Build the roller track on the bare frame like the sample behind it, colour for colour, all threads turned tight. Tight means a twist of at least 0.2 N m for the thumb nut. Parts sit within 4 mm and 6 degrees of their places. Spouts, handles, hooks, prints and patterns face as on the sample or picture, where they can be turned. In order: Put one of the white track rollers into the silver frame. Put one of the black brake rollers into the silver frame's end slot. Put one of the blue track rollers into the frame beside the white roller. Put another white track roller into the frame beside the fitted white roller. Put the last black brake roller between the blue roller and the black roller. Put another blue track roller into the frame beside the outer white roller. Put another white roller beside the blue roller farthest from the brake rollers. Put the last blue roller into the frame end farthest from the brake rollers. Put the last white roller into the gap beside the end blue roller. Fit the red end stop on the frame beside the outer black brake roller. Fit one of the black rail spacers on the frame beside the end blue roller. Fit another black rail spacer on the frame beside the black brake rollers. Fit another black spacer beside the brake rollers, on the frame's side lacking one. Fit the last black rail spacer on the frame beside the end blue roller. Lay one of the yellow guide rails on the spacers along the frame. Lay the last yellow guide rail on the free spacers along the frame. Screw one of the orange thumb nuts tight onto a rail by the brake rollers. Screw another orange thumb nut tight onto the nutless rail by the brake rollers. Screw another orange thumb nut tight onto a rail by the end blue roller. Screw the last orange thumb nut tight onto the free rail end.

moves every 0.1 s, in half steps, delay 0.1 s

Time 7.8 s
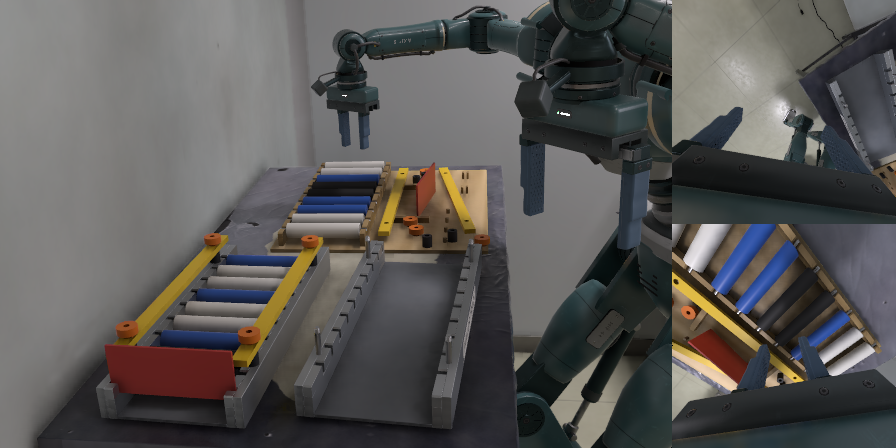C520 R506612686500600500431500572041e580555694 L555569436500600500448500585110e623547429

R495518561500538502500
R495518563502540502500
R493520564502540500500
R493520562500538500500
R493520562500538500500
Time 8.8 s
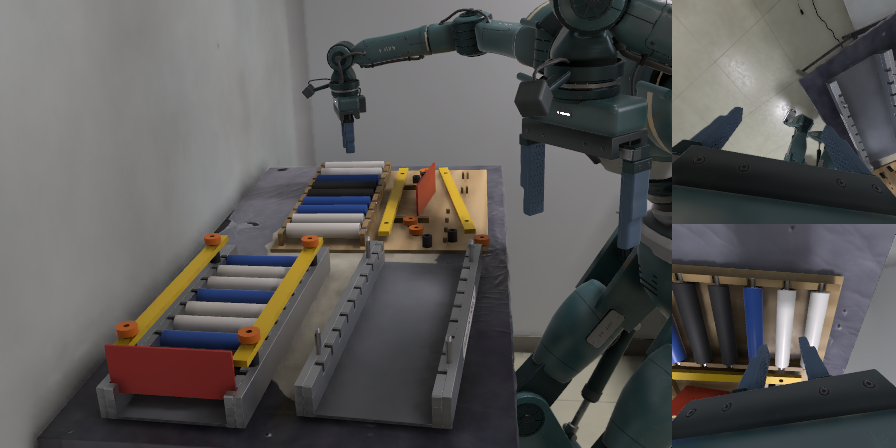C520 R503622719500600500496500600041e570556691 L555569436500600500448500585110e623547429

R495522549500532500500
R497520535500522502500
R499518518502512500500
R499512508
R498506502500500500500
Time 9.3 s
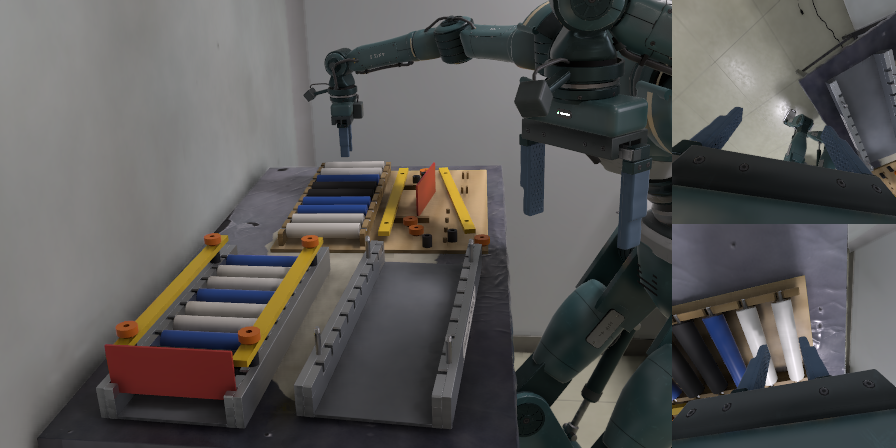C520 R502628728501600500517500599041e562559687 L555569436500600500448500585110e623547429

hold
hold
hold
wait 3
R506508501500502500500
R510518503
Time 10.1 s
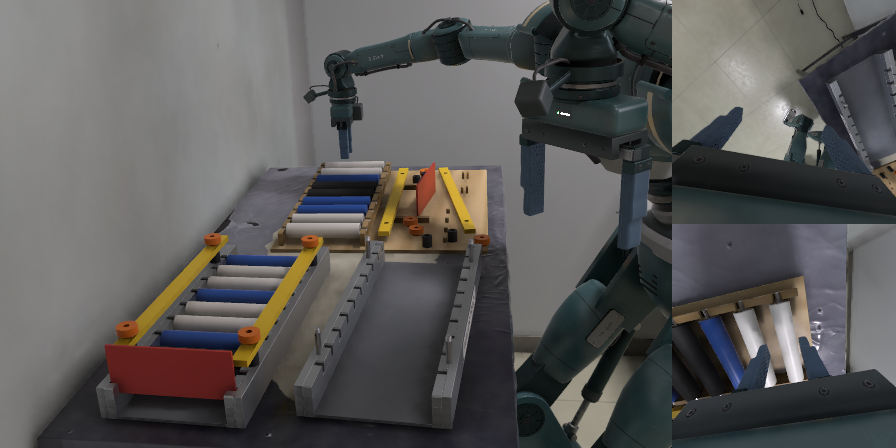C520 R502629728500600500517500599041e563559687 L555569436500600500448500585110e623547429

R515534504500502500500
R512544502
R508542503
R502528502
R500514500
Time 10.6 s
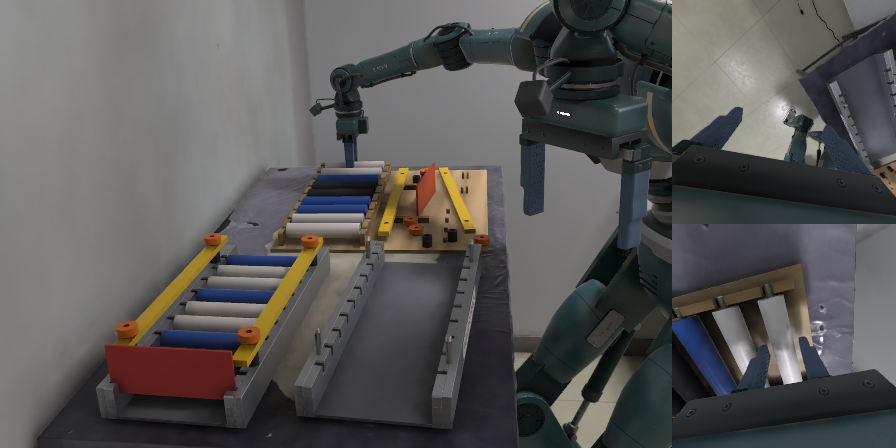C520 R504638729500600500518500598041e563562687 L555569436500600500448500585110e623547429

hold
hold
hold
R500500500500500500482
hold
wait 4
